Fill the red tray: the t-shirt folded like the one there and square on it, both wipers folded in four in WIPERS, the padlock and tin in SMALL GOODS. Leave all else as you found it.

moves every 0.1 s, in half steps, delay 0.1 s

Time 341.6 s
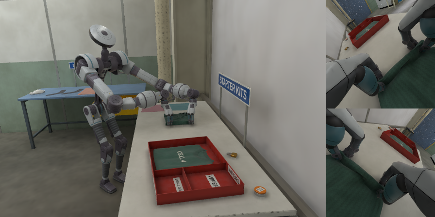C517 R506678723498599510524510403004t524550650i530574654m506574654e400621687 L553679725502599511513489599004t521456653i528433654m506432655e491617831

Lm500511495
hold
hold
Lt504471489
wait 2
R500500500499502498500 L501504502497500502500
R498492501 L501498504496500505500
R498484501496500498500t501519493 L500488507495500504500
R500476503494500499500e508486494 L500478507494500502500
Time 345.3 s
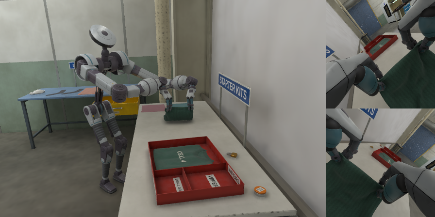C517 R506645724501599487527487405003t524549652i530573654m505572654e412596680 L553646728501599487509513599003t521456653i529432655m505433654e492614849

R501448484493490498500e504436475 L499450498492490499500
R501448482493492498500e504424472 L498450497492490499500
R501448482493492500500m501491496e504420475 L498450497492490499500
R500448480493490500500e501418477 L500450497493490498500
R502448479494488499500e497416475 L499450498493490498500
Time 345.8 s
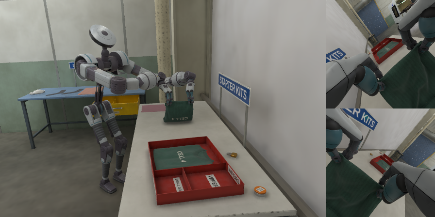C517 R506633720504598481534481408003t524549652i530573654m505572654e413579674 L552634728503598481501519598003t521456653i529432655m505433655e493612853

R502448479494490499500e493424478 L498450497493490500500
R499452478494490499500e489446481 L495454496493490500500
R502450479493488498500e485458479 L496450495493490498500
R501452477493488498500e482464479 L496450495493488498500
R499454476493488498500e480466480 L494454495493488498500
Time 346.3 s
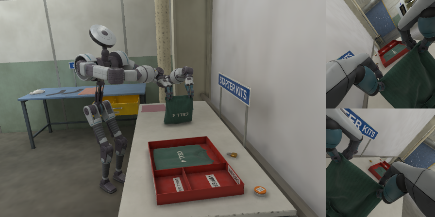C517 R507618713507597475544474414003t524549652i530573654m506572654e411561668 L552619726507597475492526596003t521455653i529432655m505433655e494609856

R499448476493488498500e476464478 L494450495493488498500
R497452475493488498500e475466476 L490454497493488498500
R495458476496486498500e474470475 L488458497493486498500
R495452474495486496500e472468476 L486452495493486498500
R494452475495486496500e468468476 L484452495493486498500
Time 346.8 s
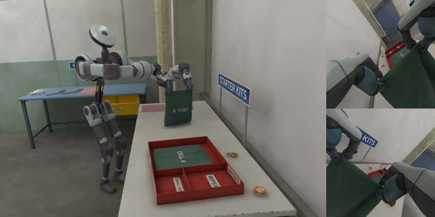C517 R506606707512595471553469421003t525549652i530573654m506572654e405552662 L550607725512595471481531593003t520455653i529432655m505433655e494608858

R493454473493486498500 L484454495495486496500
R493456473496486498500 L482456496495486496500
R491460472496486498500 L479460495496486498500
R490458470495486496500 L478460494495484496500
R490460470495484496500e454474472 L476460491495484496500
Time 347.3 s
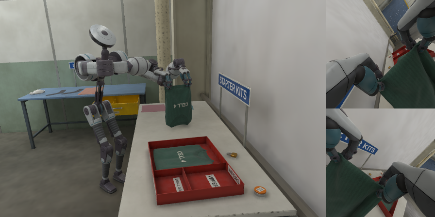C517 R505594699518593468562464430003t525549652i530573654m506572654e396545655 L546595724519593468470536588003t520455653i529432655m505432655e495606859

R489462468495484496500e450484470 L473462490495484496500
R485462466495484496500e446500467 L472464489495484496500
R484468465496484495500e444502467 L468468486495484496500m502511495
R482472461496482495500 L465472483495484496500
R479472461495484496500 L463474483496484495500
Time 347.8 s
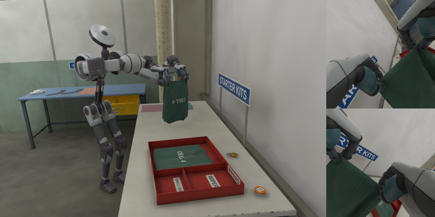C517 R502584692525591467569459440003t525549652i530573655m506572654e383542647 L540586721526591467460541582003t520455653i529432655m505432655e495607855

R476474463496484495500 L460474482498484497500
R474478465496486495500 L455478483498486497500
R471482464498486497500e432494475 L454480482498486497500
R468482464498486497500e432494478 L453482480498486497500
R467484465498486497500e430498479 L451484481498488497500
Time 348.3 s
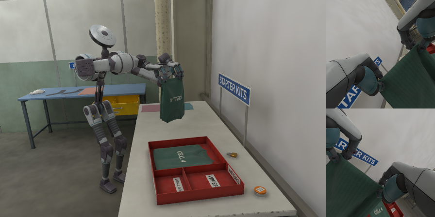C517 R496577681534588468576454453003t525549652i530573655m506571654e366541640 L528579716534588468449546573003t520455653i529432655m506432655e495609847

R468490466498488497500e434504481 L451490481498488497500
R471490471498490497500 L460490482499490496500
R476494478499492498500 L467494485500492497500
R484496482499494498500 L476496491500494500500
R489496488 L485496493500496500500
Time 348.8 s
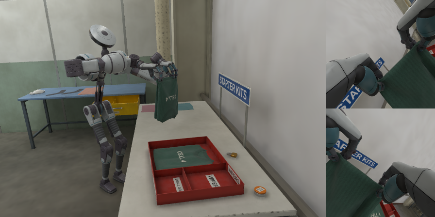C517 R488574674539587469579451462003t525549652i530573655m506571654e350542636 L517576711540587470444549567003t520455653i529432655m506432655e495610837

R495500496500498500500
R500500500 L498500501
hold
hold
hold
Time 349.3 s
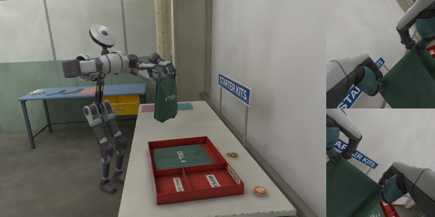C517 R487574672540587470579451464003t526549652i530573655m506571654e347542635 L515575711540587470443549566003t520455653i529432655m506432655e495610834

hold
hold
hold
hold
hold
hold
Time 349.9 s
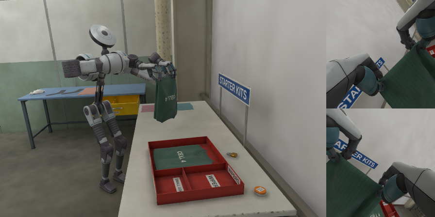C517 R487574672540587470579451464003t526549652i530573655m506571654e347542635 L515575711540587470443549566003t520455653i529432655m506432655e495610834

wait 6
Re500530497
Re505556496
R499502498e505564496
Re506562498 L502500499
Re506562501
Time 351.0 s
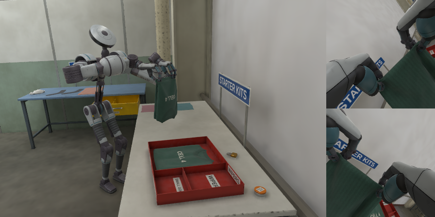C517 R487574672540587470579451464003t526549652i530573655m506571654e348551635 L515575711540587471443549566003t520455653i529432655m506432655e495610834

Re508564504
R500500500e509564506
R500504500500500500500e513564508
Re513564511
Re514564512 L500498500
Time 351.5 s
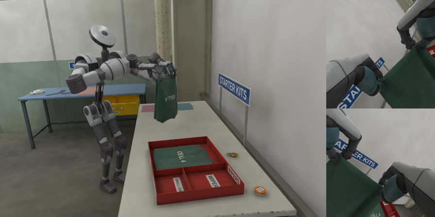C517 R487574672540587470579451464003t526549652i530573655m506571654e350568636 L515575711540587471443549566003t520455653i529432655m506432655e495610834

Re516564515
Re517568517
Re518566521
Re519566523
Re522566526
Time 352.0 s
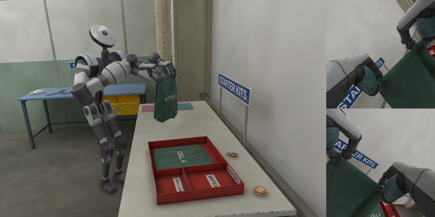C517 R487574672540587471579451464003t526549652i530573655m506571654e354585640 L515575710540587470443549566003t520455653i529432655m506432655e495610834

R499502498e524566529
Re526566533
Re526564535
R498502501e528562539
Re521544529
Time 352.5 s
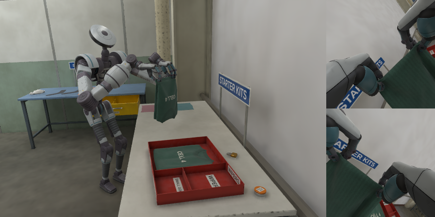C517 R487574672540587471579451464003t526549652i530573655m506571654e361602648 L515575710540587471443549566003t520455653i529432655m506432655e495610834

hold
hold
hold
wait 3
B500499501
B501497501
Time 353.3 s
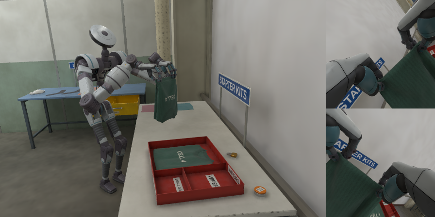C517 R487574672540586470579451464003t526549652i530573655m506571654e363608652 L515575710540587470443549566003t520455653i529432655m506432655e495610834

B502495502
B502494503
B502492504
B503491504
B504489505
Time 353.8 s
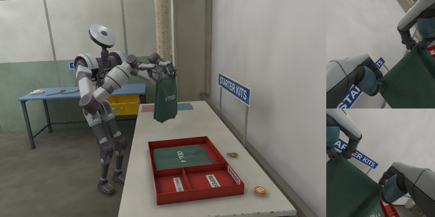C517 R487574671541586470579451465003t526549652i530573655m506571654e364608649 L515575710540587471442549565003t520455653i529432655m506432655e494610833

B504488506
B504486507
B505484507
B506483507
B506482508
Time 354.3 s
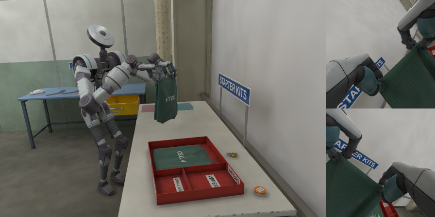C517 R488574667541586471580451467003t526549652i530573655m506571654e365608643 L515575706541587472441549564003t519455653i529432655m506432655e491610829

B506480509
B507479510
B508477511
B508476511
B508475512
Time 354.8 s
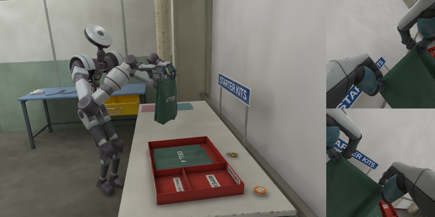C517 R489574662542586472581451469003t526549652i530573655m506571654e367608633 L515575702542587473439549562003t519455653i529432655m506432655e486610823

B508474512
B509472513
B510471513
B510470514
B510469514
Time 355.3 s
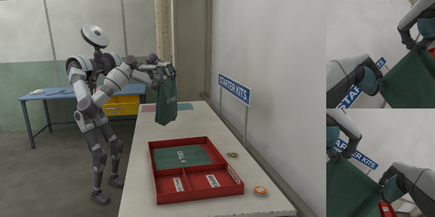C517 R491574654543586474583450473003t526549652i530573655m506571654e370608619 L515575695543587475436549559003t519455653i529432655m506432655e481610815

B511468515
B511467516
B511466516
B511465516
B512464516
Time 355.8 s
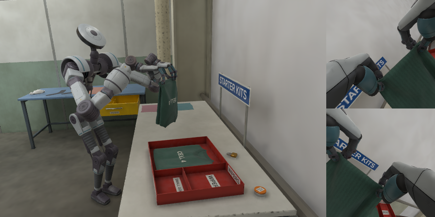C517 R494574645545586477584451478003t526549652i530573655m506571654e375608604 L515575687544587477433549555003t519455653i529432655m506432655e474610806

B513463517
B513462518
Lt505471489 B513461518
Li500518492 B513461518
B513461518
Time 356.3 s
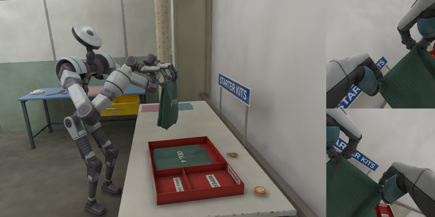C517 R497574634546586480585451483003t526549652i530573655m506571654e382608586 L516575678546587480429549551003t519455653i529432654m506432655e468610794

B513460518
B513460519
B514459519
B514459519
B514458519
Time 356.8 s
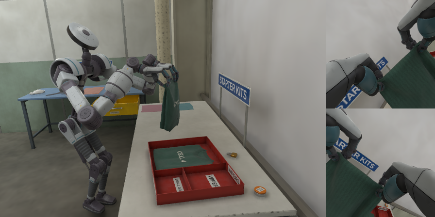C517 R502574623547586483586451489003t526549652i530573655m506571654e390608567 L517575668547587484426549546003t519455653i529433654m506432655e461610780

B514458520
B514458520
B514458519
B514458519
B514458519
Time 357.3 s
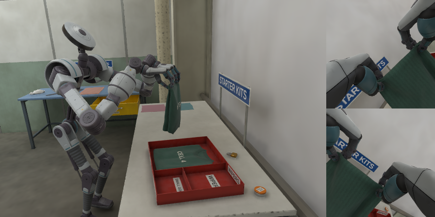C517 R507574614548586486587451495003t526549652i530573655m506571654e400608548 L519575659548587487423549541003t519456653i529433654m506432655e456610766

B514459520
B514459520
B514458519
B514458519
B514459519
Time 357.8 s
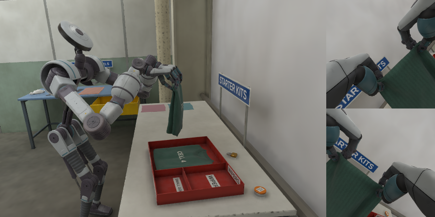C517 R514574602549586490587451502003t526549652i530573655m506571654e411608530 L523575649549587490420549535003t518456653i529433654m506432655e451610752

B514460519
B513460518
B513460518
R500500500 B513461518
B513462518
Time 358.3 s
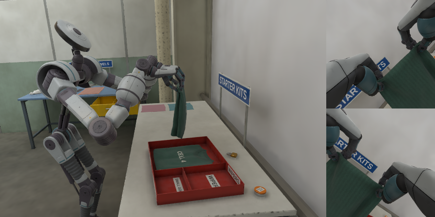C517 R521574592550586494587451508003t526549652i530573655m506571654e423608513 L527575639549587494418549529003t518456653i529433654m506432655e448610737

B513462518
B512463518
B512464517
B512464516
B511465516
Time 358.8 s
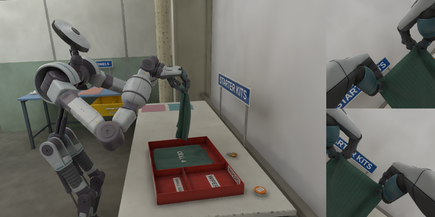C517 R528574584550586497586451513003t526549652i530573655m506571654e436608499 L531575631550587497416549524003t518456653i529433654m506432655e446610724

B511466516
B511467515
B511468514
B510470514
B510471514
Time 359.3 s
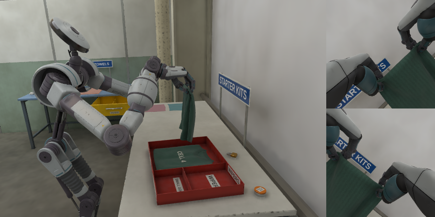C517 R535574576550586500585451518002t527549652i530573655m506571654e447608486 L535575624550587500415549519003t518456653i529433654m506432655e445610711

B509472513
B509473512
B508474512
B508475512
B507477511
